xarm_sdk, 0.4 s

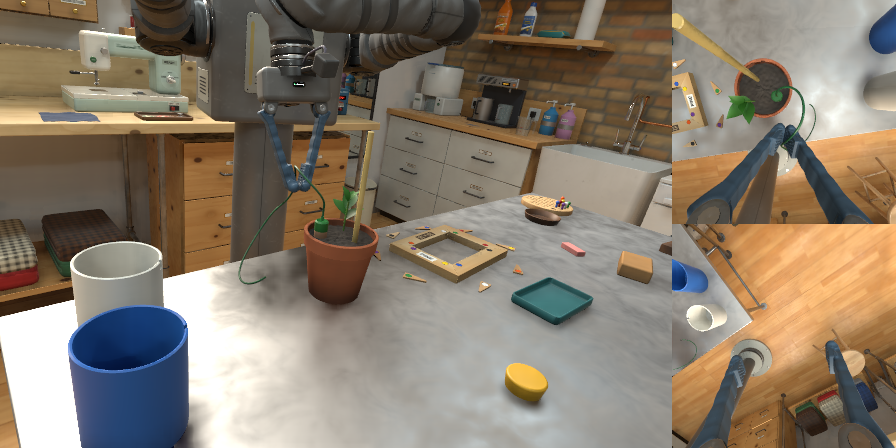R 449 -629 1201, 0 0 -100, -21 -98 0, 124. L 491 -123 1012, 21 4 -98, -12 -99 -7, 0. Camera 1042 -383 1195, -79 48 -37, 47 87 12
right.set_servo_cartesian([448.6, -629.3, 1201.2, 179.8, 0.1, -11.9])
right.set_gripper_position(850)
left.set_servo_cartesian([490.9, -123.1, 1012.3, -176.1, -11.6, -7.5])
left.set_gripper_position(0)

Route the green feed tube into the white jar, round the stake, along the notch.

right.set_servo_cartesian([448.7, -629.4, 1201.1, 179.8, 0.1, -11.9])
left.set_servo_cartesian([525.2, -119.8, 1060.3, -180.3, -3.2, -24.5])
left.set_gripper_position(3)
